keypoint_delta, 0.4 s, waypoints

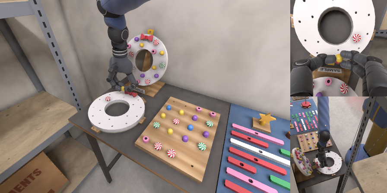R -110 394 552, -4 100 3, -90 -5 43, 9, tips 0 -18 158, 15 13 160, -15 16 160. Base. Camera 1263, 0 62 78, 100 1 0

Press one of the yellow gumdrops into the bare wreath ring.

R498526492492500504508500496t500502499i500499499m500495498 B500501500
